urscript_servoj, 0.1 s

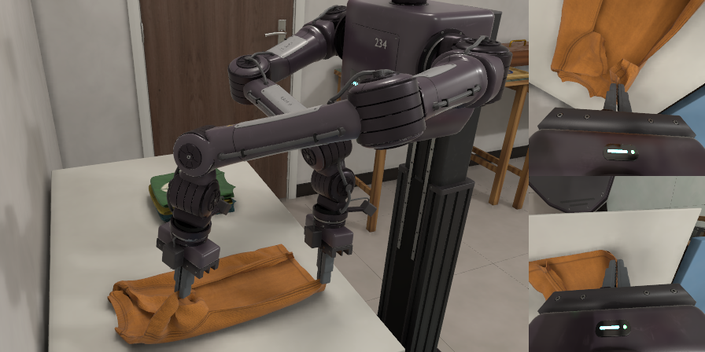R joints 76 -12 -104 86 -72 -19 7, 320 165 59, 9 11 -99, 1 99 11, 2. L joints 92 25 -111 70 -61 7 -16, 610 141 104, 13 -10 -99, -43 89 -15, 2. Torso joints 755. Base. Camera 774 839 685, -38 -81 -44, -91 42 1
servoj([1.3227, -0.2166, -1.8102, 1.4945, -1.2637, -0.3370, 0.1293]) # right
rq_move(250) # right
servoj([1.5981, 0.4324, -1.9460, 1.2158, -1.0666, 0.1193, -0.2853]) # left
rq_move(249) # left
set_torso([0.755])
set_base([0.000, 0.000, 0.0000])

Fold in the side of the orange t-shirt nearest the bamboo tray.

servoj([1.3302, -0.1951, -1.8023, 1.5264, -1.2819, -0.3323, 0.1411]) # right
rq_move(252) # right
servoj([1.5779, 0.4103, -1.9072, 1.1935, -1.0615, 0.0968, -0.1854]) # left
rq_move(253) # left
